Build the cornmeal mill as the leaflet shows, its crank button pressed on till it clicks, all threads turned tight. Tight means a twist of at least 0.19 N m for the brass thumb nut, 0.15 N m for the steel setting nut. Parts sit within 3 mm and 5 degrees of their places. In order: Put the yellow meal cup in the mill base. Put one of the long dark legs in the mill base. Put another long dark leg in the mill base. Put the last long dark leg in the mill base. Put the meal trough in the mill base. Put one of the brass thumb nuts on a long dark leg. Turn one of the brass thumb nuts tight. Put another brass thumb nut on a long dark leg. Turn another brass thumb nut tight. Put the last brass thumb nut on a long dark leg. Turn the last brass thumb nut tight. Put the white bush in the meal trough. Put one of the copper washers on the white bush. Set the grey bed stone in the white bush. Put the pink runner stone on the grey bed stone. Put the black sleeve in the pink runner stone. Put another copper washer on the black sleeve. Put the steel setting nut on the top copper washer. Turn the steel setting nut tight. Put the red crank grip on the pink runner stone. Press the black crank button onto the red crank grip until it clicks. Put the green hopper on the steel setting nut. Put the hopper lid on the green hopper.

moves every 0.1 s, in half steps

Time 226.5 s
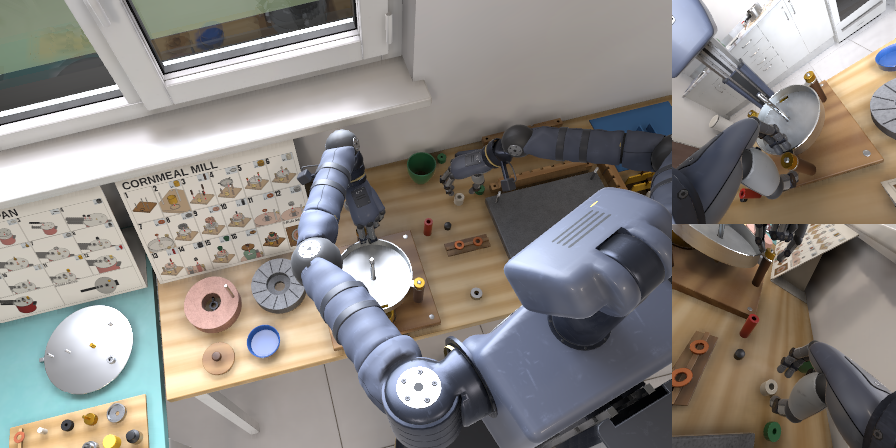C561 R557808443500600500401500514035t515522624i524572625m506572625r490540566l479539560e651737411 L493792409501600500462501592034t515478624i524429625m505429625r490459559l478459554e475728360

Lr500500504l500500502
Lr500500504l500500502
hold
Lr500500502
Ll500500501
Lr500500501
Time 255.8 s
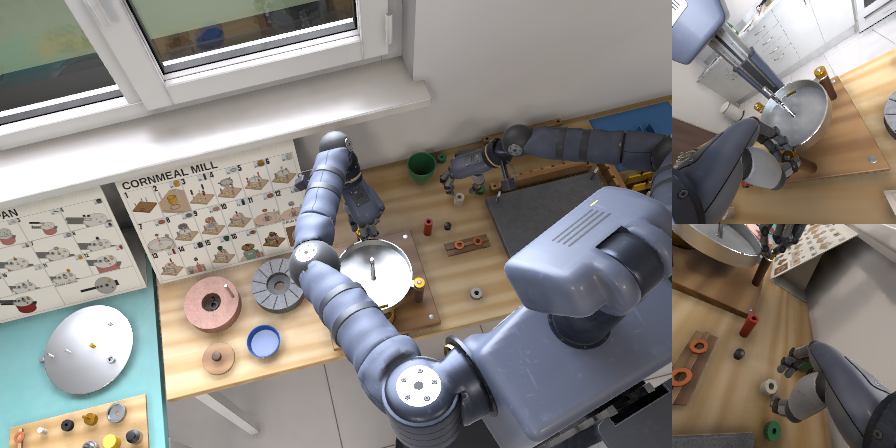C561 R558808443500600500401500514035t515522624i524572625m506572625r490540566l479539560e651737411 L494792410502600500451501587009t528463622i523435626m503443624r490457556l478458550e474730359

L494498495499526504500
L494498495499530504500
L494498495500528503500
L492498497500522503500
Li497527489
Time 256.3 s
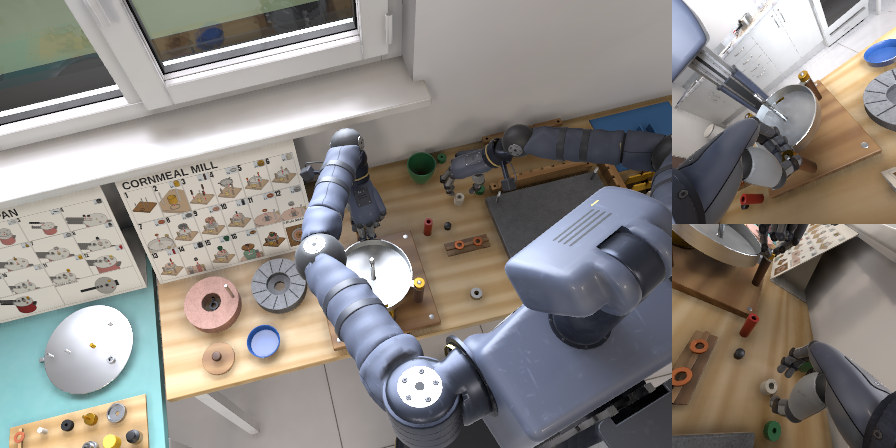C561 R558808443500600500401500514035t515522624i524572625m506572625r490540566l479539560e651737411 L494793410502600500471501596006t531461622i522434626m504445623r490457556l478458550e477728361

hold
L491498496500502503500t480471483i500528488
Li504530487m502509494
Lt486477489i505528488m501507495
Lt495493498i502508498m501502499
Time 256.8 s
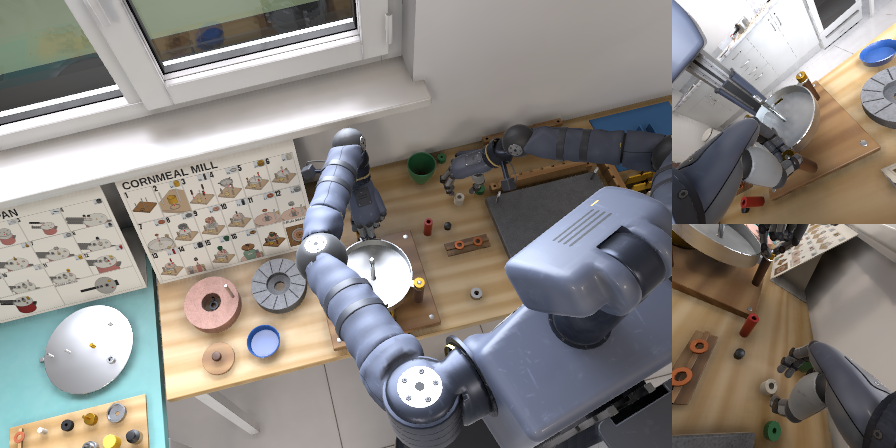C561 R558808443500600500401500514035t515522624i524572625m506572625r490540566l479539560e651737411 L494793410502600500473501596006t533461621i519435625m504446623r490457556l478458550e477728361

Lt499501500i497499500m499499500
Lt499502500i497498500m500497500
Lt498503500i496497499m500495500
Lt498504500i497497499m500494500
L491498496t492514503i501491500m501485502r500502504l500502503
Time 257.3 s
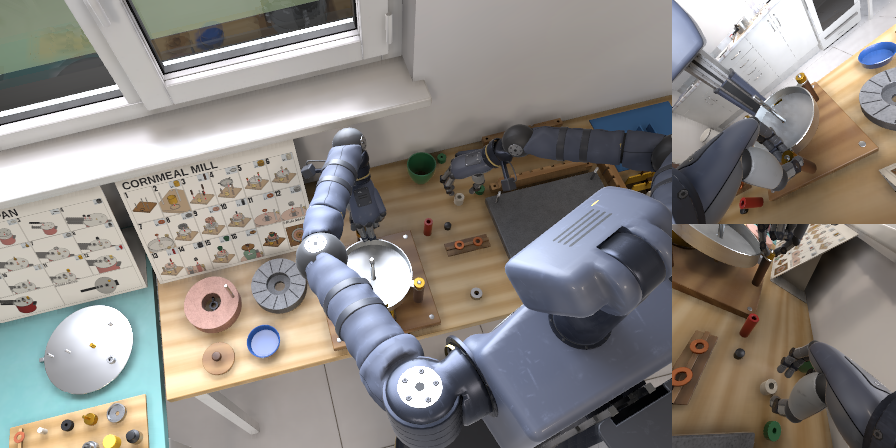C561 R558808443500600500401500514035t515522624i524572625m506572625r490540566l479539560e651737412 L493792410501600500474501596014t532464621i515430625m503440623r490457556l478458550e477727361

Lt487513503i505495501m502486502r500501503l500501503
Lt487509502i507500500m502487501r500502506l501502506
Lt491504501i505504500m502496501r500501504l501501503
L502498501i503504500m502501500r500500504
L502486501t498501500i502502500m501503500r500500502l500500502
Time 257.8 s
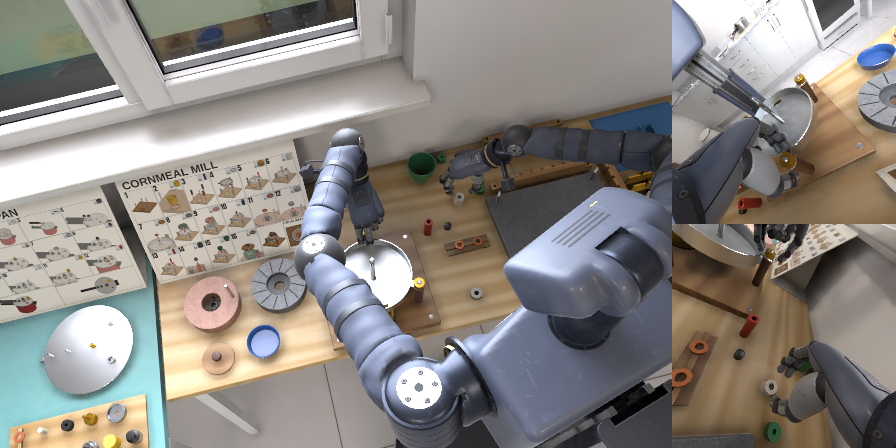C561 R557808443500600500401500514035t515522624i524572625m506572625r490540566l479539560e651737412 L493792410500600500473500596036t517478625i522428625m506426625r490459563l479461556e476727361

L500472500r500500502e490480500
L496464495500492500500t499500500r500500502e478470496
L493458490500484500500t499500500r500500502l500500502e468474486
L487458483500474500500r500501501e458474479
L482462477500466500500t499496500i500504500m500504500r500501501e450470473
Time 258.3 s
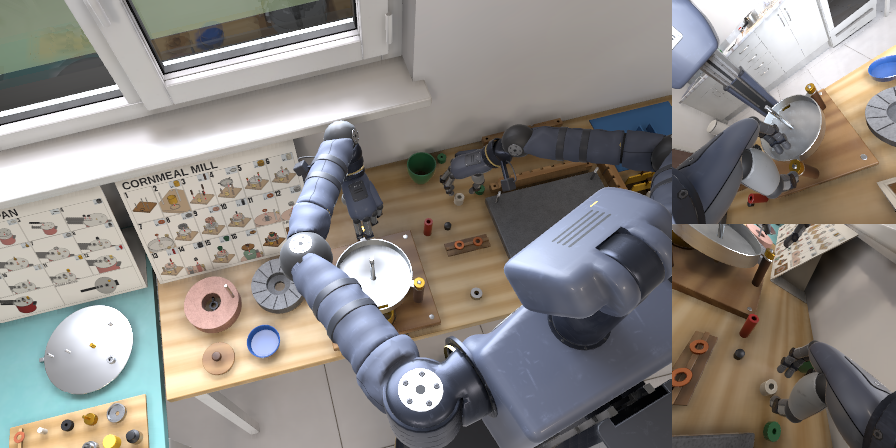C561 R557808443500600500401500514035t515522624i524572625m506572625r490540566l479539560e651737411 L491782408500600500463500593034t515478624i523429625m506428625r490459566l478461559e469721359

L479466475500464500500t500495500i500505500m500505500
L477470471498464499500t500495500i500505500m500505500
L475472470498464499500t500496500i500505500m500505500l501500500
L474474468500464500500t500496500i500505500m500505500
L473478466501464498500t500496500i500505500m500505500
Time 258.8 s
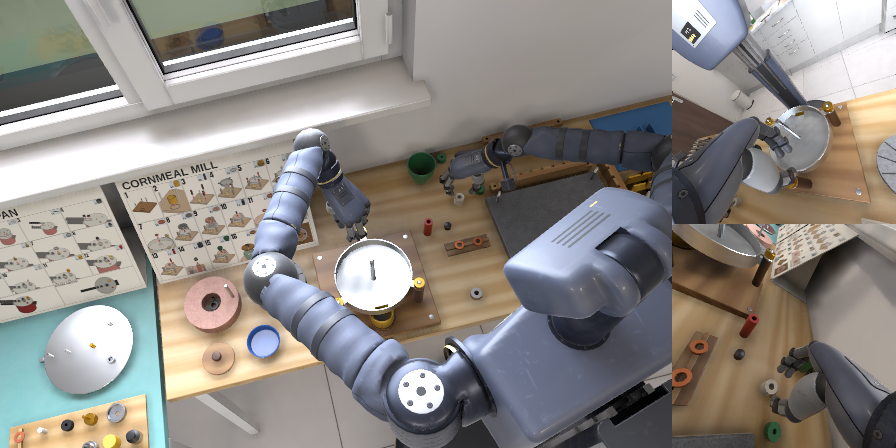C561 R557808443500600500401500514035t515522624i524572625m506572625r490540566l479539560e651737411 L485774400500600500433500575020t515471624i523437625m506436625r490460566l479461559e455717347

L473480466501462498500t500496500i500505500m500505500e452490443
L473484463498462499500t500496500i500505500m500505500
L471484464498464499500t500496500i500505500m500505500
L471488464500464500500t500496500i500506500m500505500
L471488464500464500500t500495500i500506500m500505500
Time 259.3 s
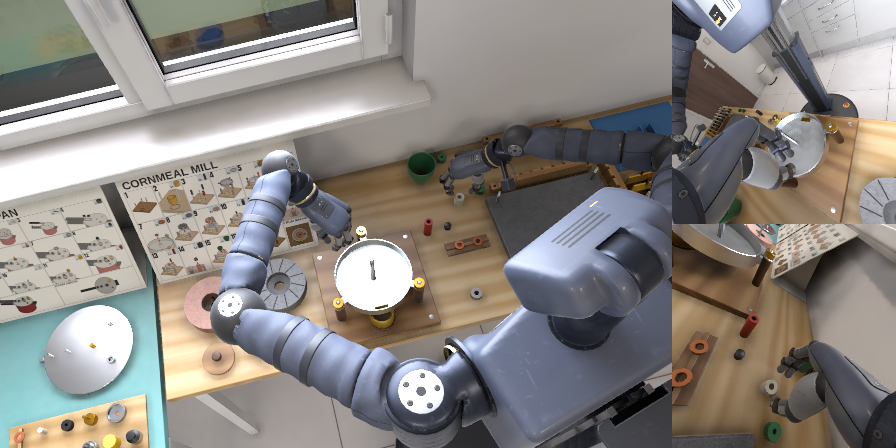C561 R557808443500600500401500514035t515522624i524572625m506572625r490540566l479539560e651737411 L477770391500600500412500547006t515465624i523444626m506444625r490460566l479461559e443716330

L471490462500464500500t500495500i500505500m500505500
L471492462500464500500t500495500m500504500
L470492463500464500500t499495500e476490431
L470494463500464500500t500495498i499504498m500503498e479486430
L471496462501464498500t501484493i498509496m499508495r500500498l500500498
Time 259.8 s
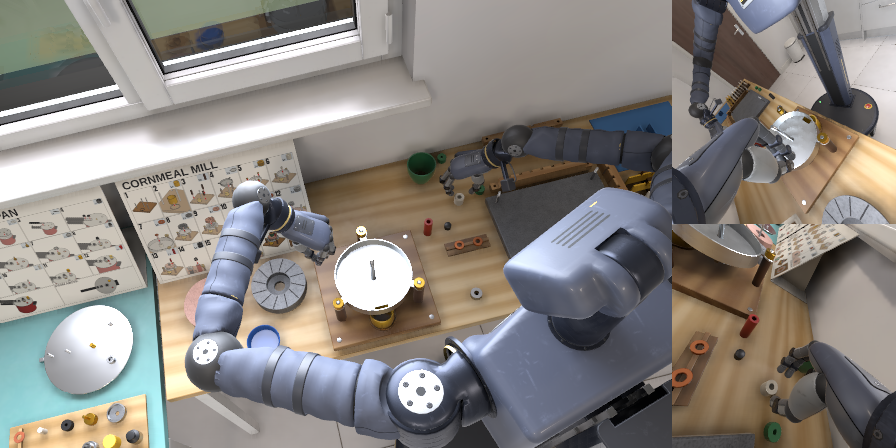C561 R557808443500600500401500514035t515522624i524572625m506572625r490540566l479539560e651737411 L469768380499600500401499514000t515459625i524449626m506449625r490460566l479461559e436713311

L471496462501464498500t502479490i497511495m499511494r500500497
L468498462498464499500t502487495i498506497m500506497r500500497l501500497
L470498463498464499500t501497499i499502499m500501500r500500497l501499497
L470500463500464500500t500499500i500501500m500500501r500500497
L471502462500464500500m499500500r500500497l500500498
